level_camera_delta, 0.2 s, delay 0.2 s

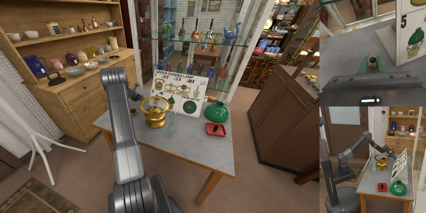R -144 604 874, 48 64 59, 78 0 -63, 25. Camera 644, 0 62 78, 100 0 0

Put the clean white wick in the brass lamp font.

R500469500500500500490
